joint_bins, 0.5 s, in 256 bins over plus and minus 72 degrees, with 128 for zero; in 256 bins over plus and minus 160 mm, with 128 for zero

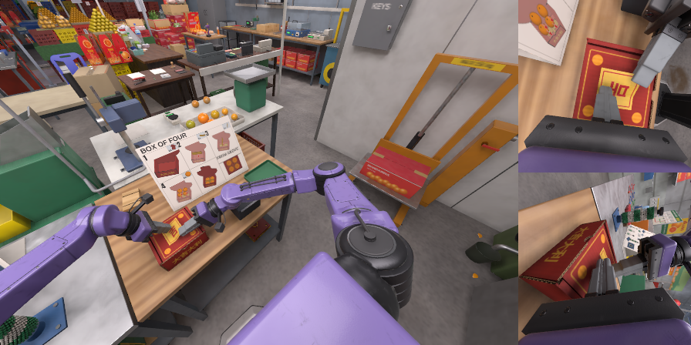R joints 62 49 91 100 -33 -29 16, 495 -9 896, 15 91 -37, 6 37 93, 0. L joints 83 35 83 88 83 64 -53, 545 38 892, 5 -47 -88, -99 -11 0, 0. Torso joints 764. Base. Head -38 46. Camera 112 -50 1481, 54 -43 -72, -62 -79 0

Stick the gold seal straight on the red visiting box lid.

129 128 127 128 127 129 129 54 128 128 128 128 128 128 128 0 128 128 128 128 128 128
